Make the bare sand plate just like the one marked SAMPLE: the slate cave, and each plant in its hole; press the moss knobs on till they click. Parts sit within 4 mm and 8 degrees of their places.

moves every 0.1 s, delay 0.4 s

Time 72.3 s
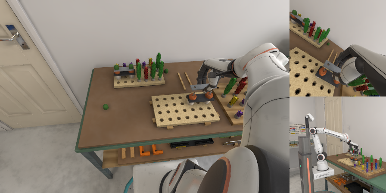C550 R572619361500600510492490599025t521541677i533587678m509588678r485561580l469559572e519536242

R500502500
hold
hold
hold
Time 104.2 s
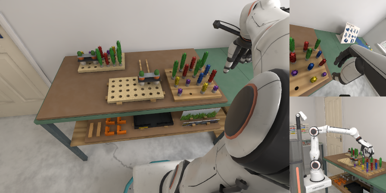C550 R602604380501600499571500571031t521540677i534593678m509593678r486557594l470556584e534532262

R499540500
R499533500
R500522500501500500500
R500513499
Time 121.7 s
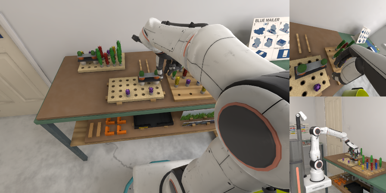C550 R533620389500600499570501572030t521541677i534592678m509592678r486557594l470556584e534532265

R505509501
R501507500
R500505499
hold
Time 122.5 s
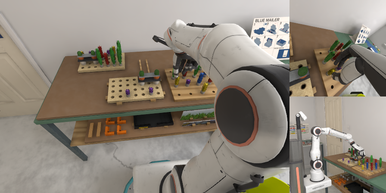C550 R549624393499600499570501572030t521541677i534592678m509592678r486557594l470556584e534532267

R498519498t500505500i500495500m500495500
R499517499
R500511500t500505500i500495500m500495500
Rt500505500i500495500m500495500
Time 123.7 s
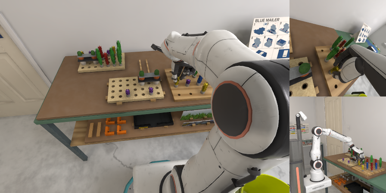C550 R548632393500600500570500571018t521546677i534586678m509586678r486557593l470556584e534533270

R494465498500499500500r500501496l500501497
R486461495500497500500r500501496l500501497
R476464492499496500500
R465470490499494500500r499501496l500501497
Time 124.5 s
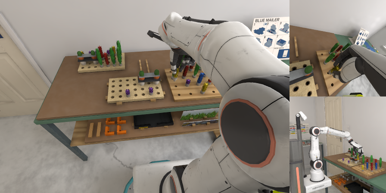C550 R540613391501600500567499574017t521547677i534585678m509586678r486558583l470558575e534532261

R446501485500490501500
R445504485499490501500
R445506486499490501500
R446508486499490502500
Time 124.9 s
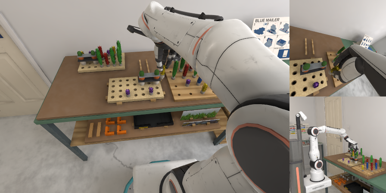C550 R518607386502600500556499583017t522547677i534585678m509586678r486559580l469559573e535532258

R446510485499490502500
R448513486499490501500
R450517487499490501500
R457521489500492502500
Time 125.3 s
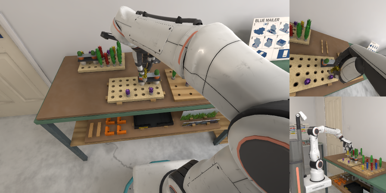C550 R494608380502600501543499590017t522547677i534585678m509586678r486560580l469560572e535532260

R469525492500494502500
R482526495
R494520498
R500513499500499501500
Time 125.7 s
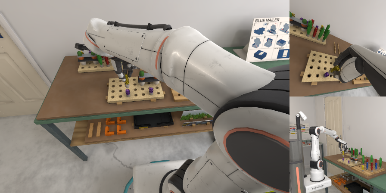C550 R472615375502600500530499595017t522547677i534585678m509585678r486560580l469560572e531532265

R501508500
R501504500
R501502500
hold
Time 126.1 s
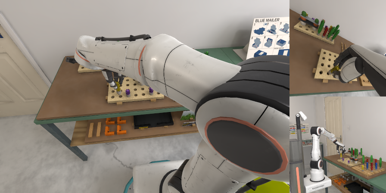C550 R465624373501600500526500596017t522547677i534585678m509586678r486560580l469560572e529533268

hold
hold
hold
R502500500
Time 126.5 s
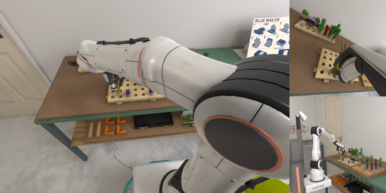C550 R465626373501600500526500597017t522547677i534585678m509586678r486560580l469560572e528533268

R504502501
R505504502
R504506502
R502508501
R500508499
R500507499
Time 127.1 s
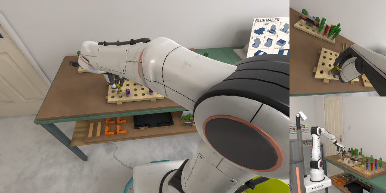C550 R466627374501600500526500597017t522547677i534585678m509586678r486560580l469560572e528533268

R501506499
hold
R501500500
hold
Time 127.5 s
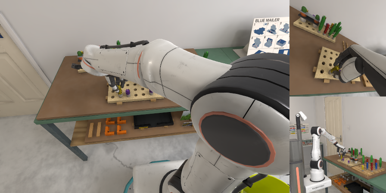C550 R466631374501600500526500597017t522547677i534585678m509586678r486560580l469560572e527533269

hold
Rt500507498i500497499m500497499r500501500
Rt500502500i500499500m500499500
Rt500499500i500501500m500501500r500499500
R501499499t500499500i500502500m500501500r500499500
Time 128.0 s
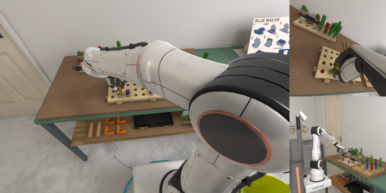C550 R466632374501600500526500597017t521547677i534585678m509586678r486560580l469560572e527533269

Rt500498500i500502500m500502500
Rt500498500i500503500m500503500
R500497500t500495500i500505500m500505500r500499502l500499502
R500490500t500496500r500499505l501498505
R503484500l501496506
R510482500500497500500r500499509l501498507
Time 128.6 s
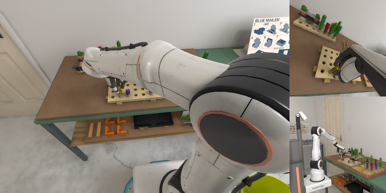C550 R466632374501600500526500597022t521545677i534588678m509588678r486559580l469560572e527533269

R519485501500495500500
R533490501499491501500r499499506l500501504
R545493502499487501500l500500502
R553494503500485500500r500500503l500500502
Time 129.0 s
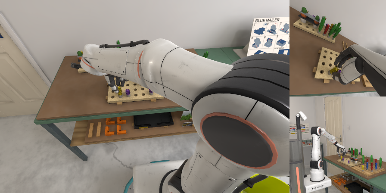C550 R467627374501600500525500597030t521541677i534592678m509592678r486558585l469556578e530533267

R554496503501485500500r500500502
R556496503501484500500l501499501
R555496503500485500500l501499501
R554496503500487502500
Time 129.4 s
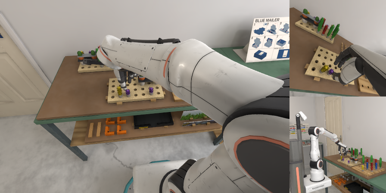C550 R482624375500600499509501600030t521541677i534592678m509592678r486557592l469556583e537532256

R553497503500489503500
R553496504500488502500
R554497504500484500500
R556498503501480496500
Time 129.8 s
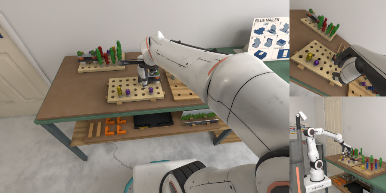C550 R505622376499600499486501599030t521541677i534592678m509592678r486557594l470555584e537534246

R557499503502479496500
R557498503501481498500
R555498503499483499500
R554498503499484499500
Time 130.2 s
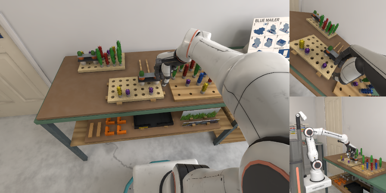C550 R528621377497600499466500594030t521541677i534592678m509592678r486557594l470555584e532533250

R554499503499484499500
R554500503499484499500
R552500503499485499500
R546502502498486498500
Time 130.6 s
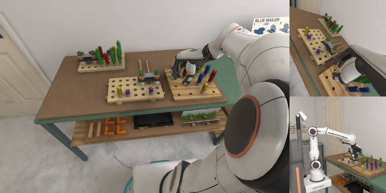C550 R553620378499600501441499580030t521541677i534592678m509592678r486557594l470555584e536532265

R537505502498488498500
R522509501499493499500
R511512500499497499500
R504510500
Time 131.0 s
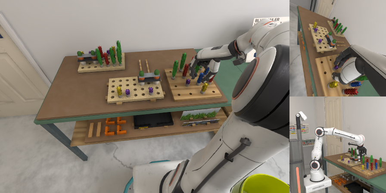C550 R576619379499600501424498565030t521541677i534592678m509592678r486557594l470555584e548536281

R500507500499499499500
R498503499
R499502499
hold
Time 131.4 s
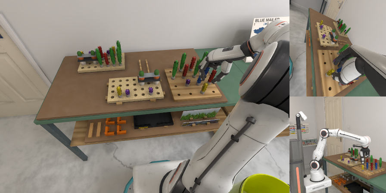C550 R585623379499600500418499557030t521541677i534592678m509592678r486557594l470555584e553538286

hold
hold
R499504499
R499513499500500499500t500501500i500499500m500499500
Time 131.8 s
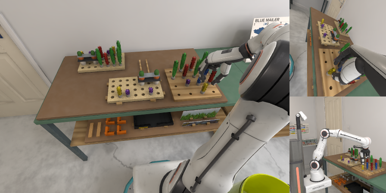C550 R585625379500600499418500557030t521541677i534592678m509592678r486557594l470555584e553538286

R499517499t500506500i500494500m500495500
R499515500
R500509500t500506500i500494500m500495500
Rt500505500i500494500m500495500
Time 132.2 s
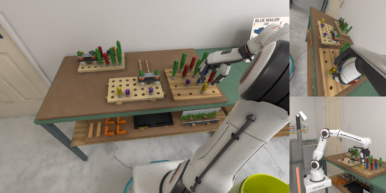C550 R585627379500600499418501557030t521541677i534592678m509592678r486557594l470555584e553538287

Rt500500499i500499500m500495500
Rt500503499i499498499m500499499
Rt501507498i499497498m500498498r500500498l500500498
Rt501511498i499495499m500497498r500500496l501500496
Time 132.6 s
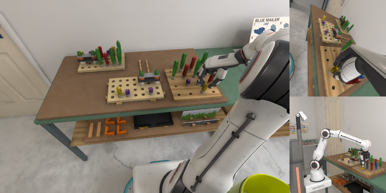C550 R585632379500600499418501557019t521546677i534586679m509586678r486557594l470555584e554539288

Rt501508498i499496499m500497499r500500496l501501496
R500494499r500500496l501501496
R500487499r500500496l501501496
R494484500500499500500t501508498r500501496
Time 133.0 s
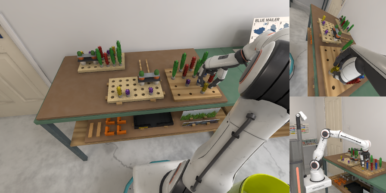C550 R585632379501600499418501557017t521547677i534585678m509585678r486557592l470555582e554539288

R484485501500496500500r500501496l500501497
R471487504500491500500r500501496l500501497
R459490505500488500500i499495499r500501496l500501497
R452493506500486500500i499495498r500501496l500501497
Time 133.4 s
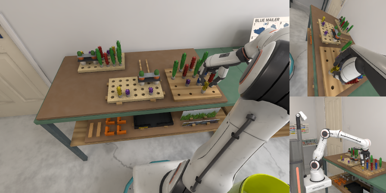C550 R584628379500600499417501556017t521547677i534585678m509585678r486557587l470557577e553538287

R449494506500484500500t501510497m500496498r499501497l500501498
R448495507500484501500i499494498r499502498l500501499
R447495507500484501500
R448495506500484501500r500502499
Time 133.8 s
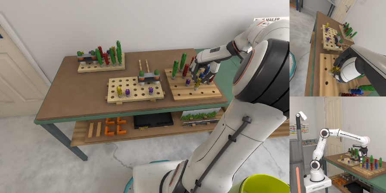C550 R568624382501600500409501542017t521547677i534585678m509585678r486558582l470558574e549537286

R447494506500484501500r500502499
R450495506499485501500
R451497506500485501500
R459500505500488502500
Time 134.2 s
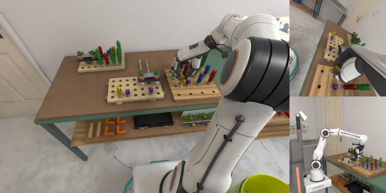C550 R545622385502600500402502518017t521547676i534585678m509585678r486560580l469559573e544537290

R470503503500491502500
R483507502500495501500
R494510501500498501500
R500508499
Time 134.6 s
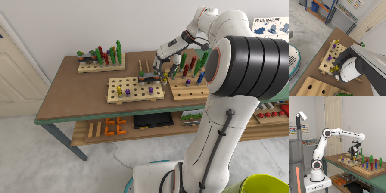C550 R525621388502600499400502496017t521547676i534585678m509585678r486561580l469559573e540539295

R501505499
R501502499
R501501499
hold
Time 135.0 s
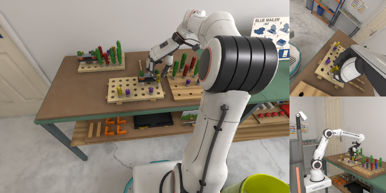C550 R520625389501600499400501491017t521547676i534585678m509585678r486561580l469559573e539540298

hold
R500500499
R500502500
R499504501
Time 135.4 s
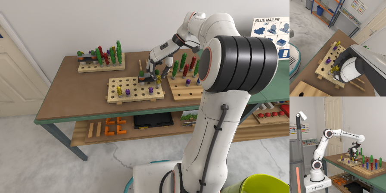C550 R520625389501600499400501491017t521547676i534585678m509585678r486561580l469559573e539540298

R498506501
R497507500
R498508500
R501507499
R501507499
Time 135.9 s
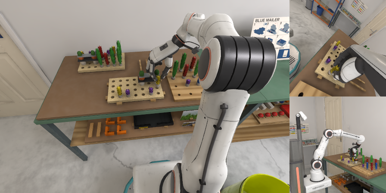C550 R520627390501600499400501491017t521547676i534585678m509585678r486561580l469559573e539541299

R501506499
hold
hold
Ri499495499
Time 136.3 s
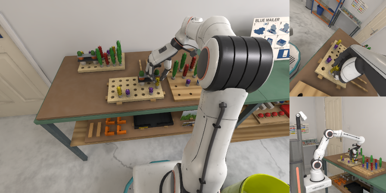C550 R519631390501600499400501491017t521547676i534585678m509585678r486561580l469559573e539541300

Rt500505499i500498499m500498499
Rt500499500i500500499m500501500
R500500499i500501500
Rt500498500i500502500m500502500
Rt500498500i500503500m500502500
Rt500497500i500503500m500504500
R501494499t500496500i500505500m500504500r500499502l500500503
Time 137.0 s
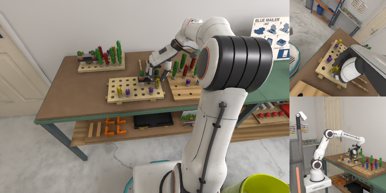C550 R519632390501600499400501491019t521546677i534586678m509586677r486561580l469559573e539541300

R501486499r500497509l500499505
R504477499500501500500m500502500r500498506l501496506
R509471500500503500500l501497507
R521472501500505500500r500498505l500500504
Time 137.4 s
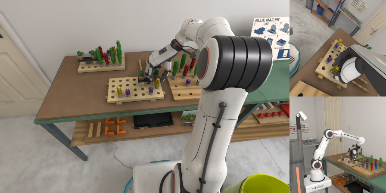C550 R519632390501600499400501491025t521543677i534589678m509589677r486561580l469559573e539541300

R535476503500508500500r500497505l500501504
R545481505500511500500l501500503
R550486505500512500500r500500503
R552491505500513500500r500501502
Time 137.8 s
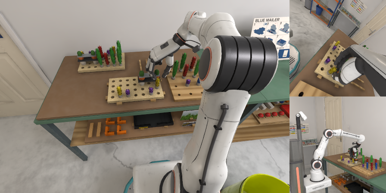C550 R522622390501600499400501494030t521541677i534592678m509592677r486558587l469556580e540540297

R554493505500513499500
R553495505500513499500r500501501
R554496505500513499500
R553497505501513499500
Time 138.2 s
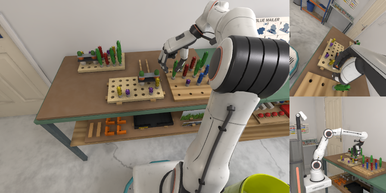C550 R542614392500600500401500511030t521541677i534592678m509592677r486556592l470556584e546540297

R552498506501513499500
R554498506501513499500
R553499505500513499500
R549500505500512499500
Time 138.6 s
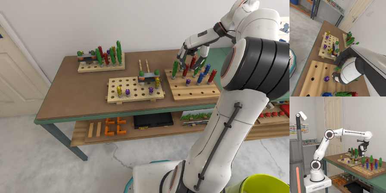C550 R565612394499600499405500530030t521541677i534592678m509592677r486557594l470556584e553543298

R542502504501510498500
R529505503501507498500
R517508501501504499500
R507509500501502499500
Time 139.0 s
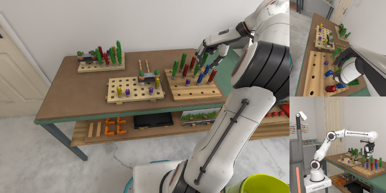C550 R589612397499600499413499549030t521541677i534592678m509592677r486557594l470556584e563548302

R501507500
R498504500500500499500
R498502499
R499501499
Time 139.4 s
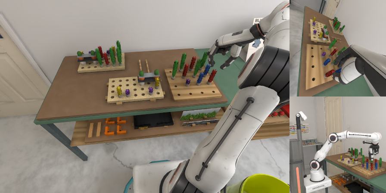C550 R600615398499600500418500557030t521541677i534592678m509592677r486557594l470556584e567550303

hold
hold
R500501499
R500509500
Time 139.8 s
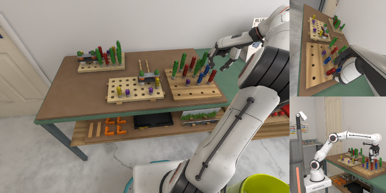C550 R600617398500600500418500557030t521541677i534592678m509592677r486557594l470556584e566550303

R499517501t501503500i500497500m500497500
R499517500t501505500i500496500m500496500
R499512499i500496500m500496500
R500506499t500504500i500495500m500496500
Rt500504500i500495500m500496500
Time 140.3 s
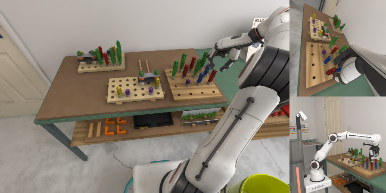C550 R601620398500600500418500557030t521541677i534592678m509592677r486557594l470556584e567550303

Rt500504500i500495500m500496500
Rt500499500i500501500m500499500
Rt500504498i499498499r500500499
Rt501508498i499496499m500498499r500501496l500500497
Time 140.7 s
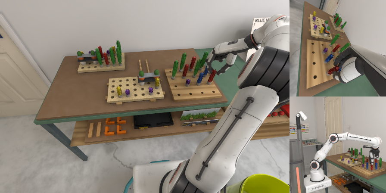C550 R601625399500600500418500557020t521546677i534587678m509587678r486557594l470556584e567550304

R499497499i499496499r500500496l501500496
R499490499m500497499r500500496l501501496
R499481499m500496498r500500496l501501496
R498470499i499496498r500500496
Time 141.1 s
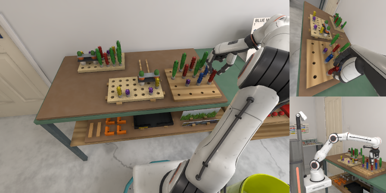C550 R601625398500600500418500557019t521546676i534586678m509586678r486557593l470556584e567550304

R494460498r500501496l500501497
R487454498499501500500t500508498i499496499r499501496l500501497
R478454498499502500500r499501496l500501497
R468459498500504500500t501509497i499495499r499501496l500501497
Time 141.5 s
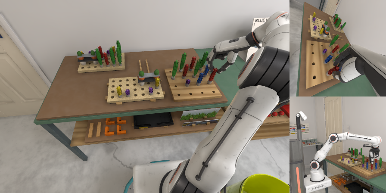C550 R600619398500600500418500557018t521547677i534586678m509585678r486557587l470557579e566550303

R460464497500505500500l500501497
R454473496500505500500t501510497r500502498
R450480497500505500500m499496499
R447485497500505500500t501509498r500502499
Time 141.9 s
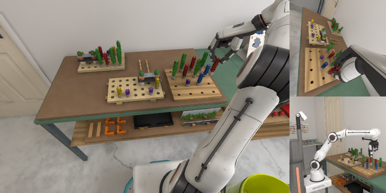C550 R594600398501600500419501559017t521547677i533585678m509585677r486558583l469558575e561546300

R448490497500505500500
R446494496501506501500
R446497496501506501500
R447499496501506501500
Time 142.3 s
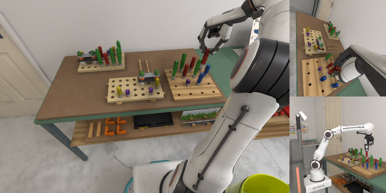C550 R573589398501600499424502565017t521547676i533586678m509585678r486560580l469559572e550539291

R447500497501506501500
R446500497501505500500
R447500497501505500500
R447501497501506501500
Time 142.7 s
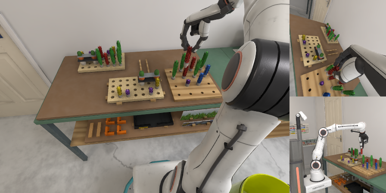C550 R550588397501600499430502572017t521547676i533585678m508585678r486560580l469559572e540535280

R447501497500506501500
R447502497500506501500
R448503497501505501500
R448504496501505501500
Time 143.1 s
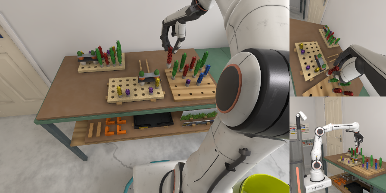C550 R527588396502600499437502578017t521547676i533586678m508585678r486560580l469559572e535533272

R448506497501506501500
R448510497501506500500
R449513497501505500500
R451518498501505501500
